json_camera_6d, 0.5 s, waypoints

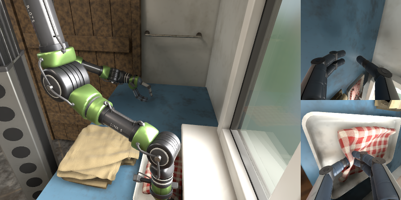R 39 305 625, 6 52 85, 12 -85 51, 0, tips 0 -4 144, 12 11 145, -12 11 146. L -16 -20 1083, 66 72 20, 70 -51 -50, 27, tips 0 23 146, 12 -21 147, -12 -21 147. Base. Camera 597, 2 -88 -48
{"right": {"position": [0.039, 0.305, 0.625], "rotation": [-0.991, -0.077, 0.112, 0.124, -0.849, 0.513], "gripper": 0.000, "thumb": [0.000, -0.004, 0.144], "index": [0.012, 0.011, 0.145], "middle": [-0.012, 0.011, 0.146]}, "left": {"position": [-0.016, -0.020, 1.083], "rotation": [0.260, -0.467, 0.845, 0.703, -0.508, -0.497], "gripper": 0.027, "thumb": [0.000, 0.023, 0.146], "index": [0.012, -0.021, 0.147], "middle": [-0.012, -0.021, 0.147]}, "base": [0.000, 0.000, 0.000]}

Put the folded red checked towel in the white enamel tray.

{"right": {"position": [0.039, 0.304, 0.625], "rotation": [-0.991, -0.077, 0.112, 0.124, -0.849, 0.513], "gripper": 0.023, "thumb": [0.000, -0.023, 0.145], "index": [0.012, 0.022, 0.146], "middle": [-0.012, 0.022, 0.146]}, "left": {"position": [-0.016, -0.020, 1.083], "rotation": [0.260, -0.466, 0.845, 0.703, -0.508, -0.497], "gripper": 0.027, "thumb": [0.000, 0.022, 0.145], "index": [0.012, -0.021, 0.147], "middle": [-0.012, -0.022, 0.147]}, "base": [0.000, 0.000, 0.000]}
